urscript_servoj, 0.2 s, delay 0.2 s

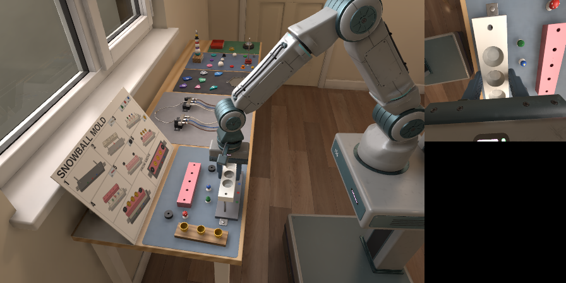R joints -9 33 5 103 -3 44 111, 556 107 93, 0 0 -100, 99 -10 0, 44. Torso joints 475. Base. Camera 556 713 740, 6 -76 -64, -100 -6 -3
servoj([-0.1484, 0.5746, 0.0814, 1.8011, -0.0584, 0.7715, 1.9340])
rq_move(153)
set_torso([0.475])
set_base([0.000, 0.000, 0.0000])

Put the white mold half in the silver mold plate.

servoj([-0.1495, 0.5805, 0.0783, 1.7939, -0.0566, 0.7725, 1.9397])
rq_move(178)
set_base([0.000, 0.000, 0.0001])
